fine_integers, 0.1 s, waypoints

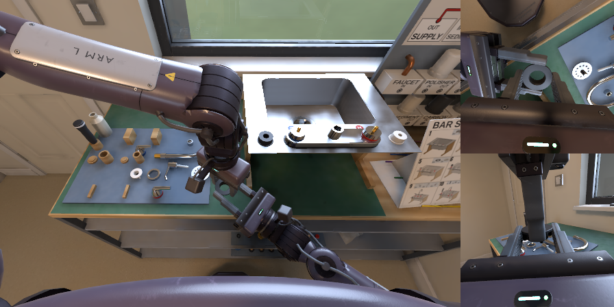R 364 15 185, 59 78 19, 80 -60 0, 46. L 365 14 196, 1 -1 -100, 60 80 -1, 46. Base. Head 0 53. Camera 128 -1 646, 60 0 -80, 0 -100 0
36397,1454,18466,-14807,-7396,-17952,4602,36450,1389,19585,9871,29731,-157,4609,0,0,0,6,9248

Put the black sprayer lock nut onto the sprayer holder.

36341,1394,18445,-14671,-7437,-17842,3605,36442,1313,19534,9863,29720,-59,6190,-10,66,0,38,9142
